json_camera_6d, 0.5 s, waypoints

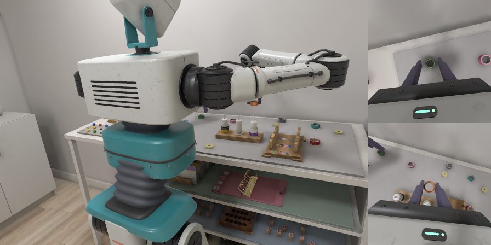R 311 -97 1116, 27 57 78, 93 4 -35, 37. L 96 -73 1445, 27 77 58, 85 10 -52, 54. Base. Camera 476, -9 -94 -33
{"right": {"position": [0.311, -0.097, 1.116], "rotation": [0.228, -0.823, 0.519, 0.935, 0.037, -0.353], "gripper": 0.037}, "left": {"position": [0.096, -0.073, 1.445], "rotation": [0.461, -0.630, 0.625, 0.847, 0.102, -0.522], "gripper": 0.054}, "base": [0.000, 0.000, 0.000]}

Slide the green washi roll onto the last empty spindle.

{"right": {"position": [0.296, -0.039, 1.072], "rotation": [0.182, -0.820, 0.542, 0.955, 0.018, -0.295], "gripper": 0.035}, "left": {"position": [0.096, -0.073, 1.445], "rotation": [0.461, -0.631, 0.624, 0.847, 0.103, -0.521], "gripper": 0.054}, "base": [0.000, 0.000, 0.000]}
